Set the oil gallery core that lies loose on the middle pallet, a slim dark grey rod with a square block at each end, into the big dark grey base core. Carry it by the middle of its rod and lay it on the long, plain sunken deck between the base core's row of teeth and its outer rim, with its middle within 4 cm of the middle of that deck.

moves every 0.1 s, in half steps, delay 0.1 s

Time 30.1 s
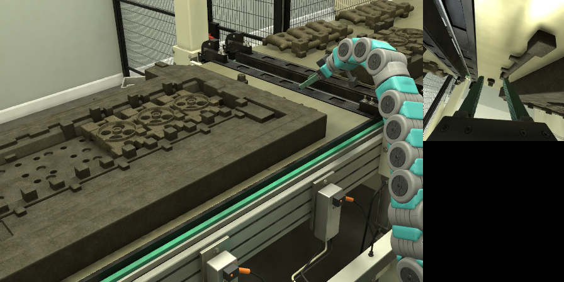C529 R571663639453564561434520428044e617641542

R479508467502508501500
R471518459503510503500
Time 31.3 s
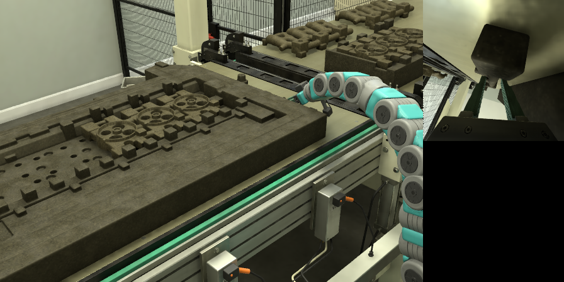C529 R554680638455555570425520437034e610642532

hold
hold
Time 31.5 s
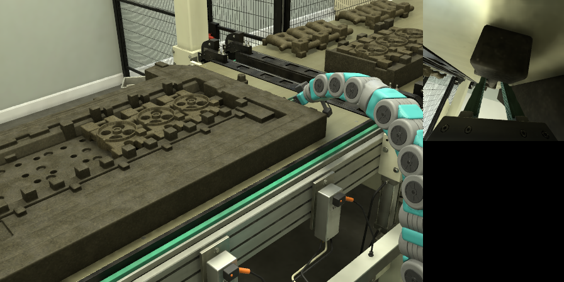C529 R554681638455555570426520436034e611642533

R502500499500502500466
hold
R502498499500500500500
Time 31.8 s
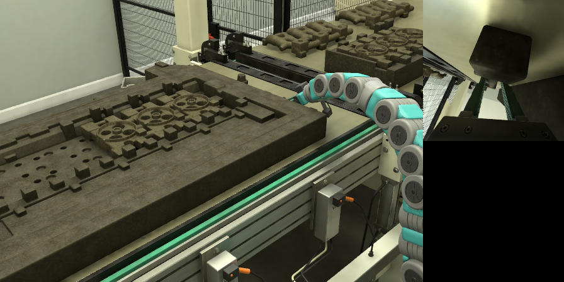C529 R554681638455555570425520437034e610642533

hold
hold
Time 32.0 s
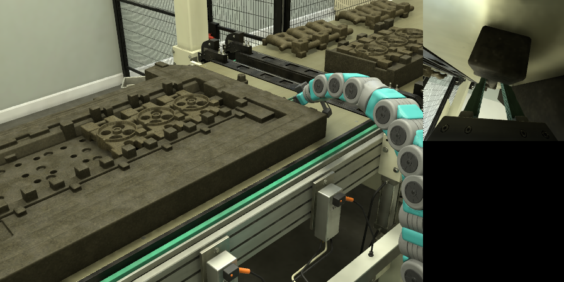C529 R554681638455555570425520437025e610642533

hold
hold
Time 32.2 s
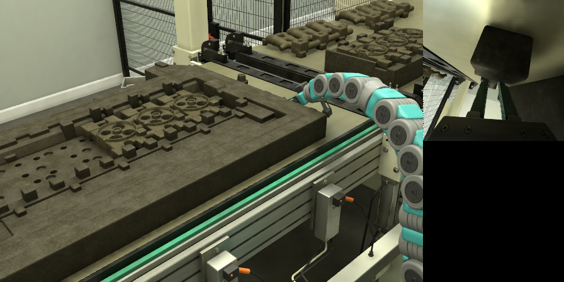C529 R554681638455555570425520437020e610642533

hold
R503494495
R506484492
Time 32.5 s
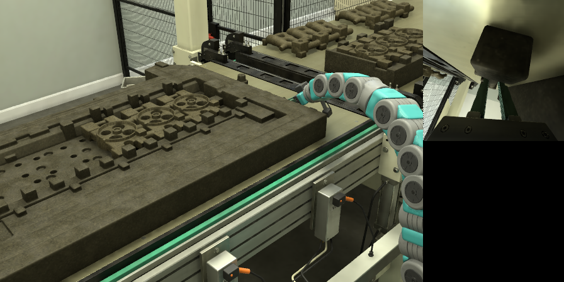C529 R554681638455555570425520437020e610642533

R509470489
R512462486
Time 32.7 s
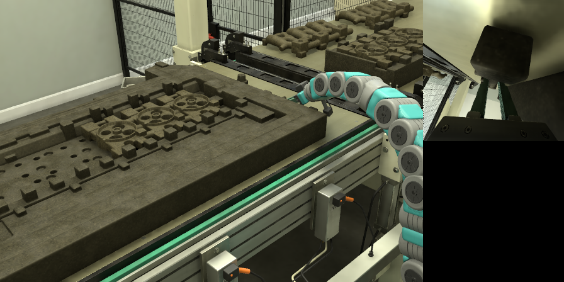C529 R555678637455555570425520437020e611641531

R512460486
R512460486
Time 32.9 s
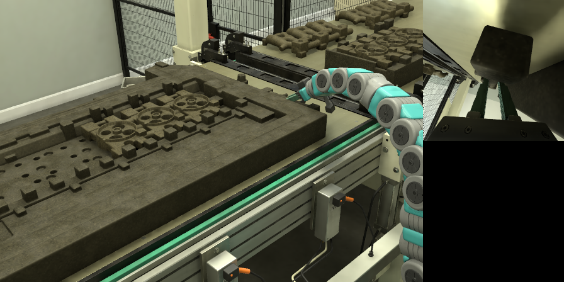C529 R556675635455555570425520437020e611640531

R510470491
R505486494
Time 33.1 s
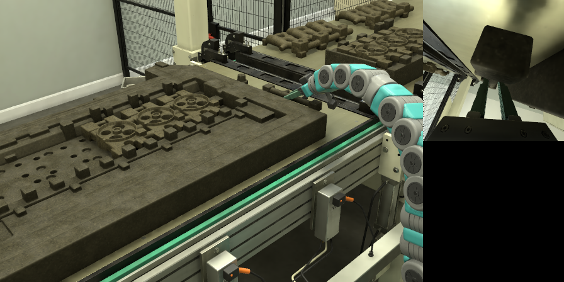C529 R557671634455555570425520437020e612639529

hold
hold
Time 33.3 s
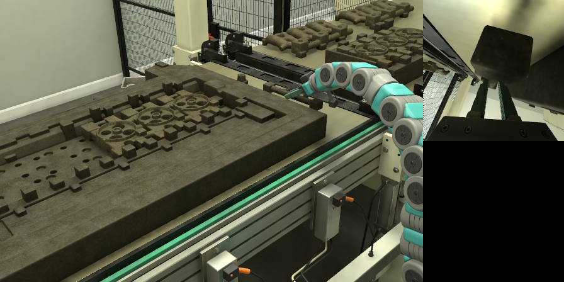C529 R557671634455555570425520437020e613639529

hold
R497478497502498501500
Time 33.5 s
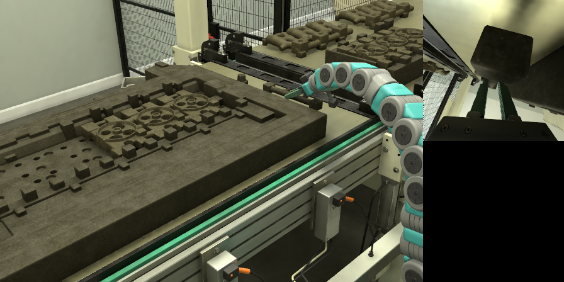C529 R557671634455555570425520437020e613639529

R492460494503496503500
R486446489505496503500
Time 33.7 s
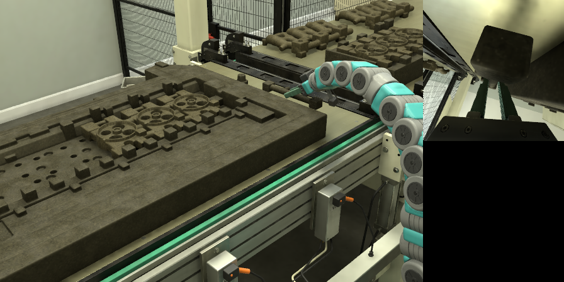C529 R556668634454554570426520436020e613638529

R479438487506494505500
R468434478506490505500
